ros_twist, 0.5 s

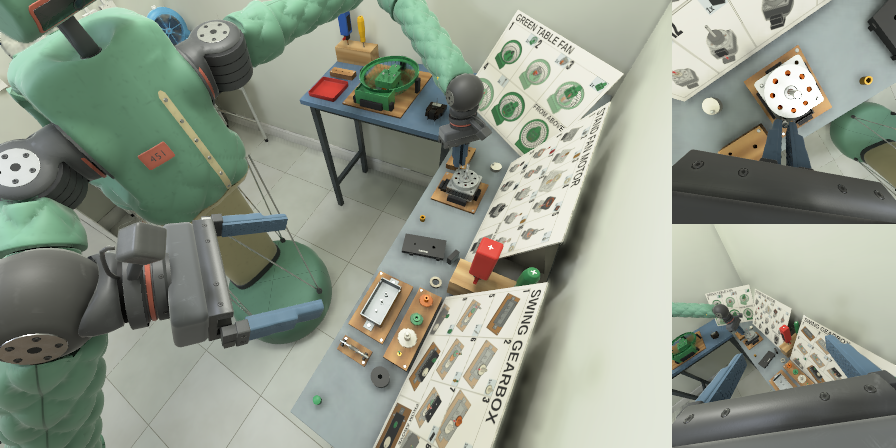R 694 -61 524, 38 79 -48, 90 -43 0, 110. L 603 552 94, 14 -11 -98, -60 -80 1, 8. Camera 880 -112 824, -49 32 -81, 73 65 -18

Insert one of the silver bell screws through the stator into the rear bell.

right_twist: {linear: {x: 0.000, y: 0.000, z: 0.000}, angular: {x: 0.00, y: 0.00, z: 0.00}}
right_gripper: {position: 0.110}
left_twist: {linear: {x: 0.001, y: 0.000, z: -0.024}, angular: {x: 0.00, y: 0.00, z: 0.00}}
left_gripper: {position: 0.000}
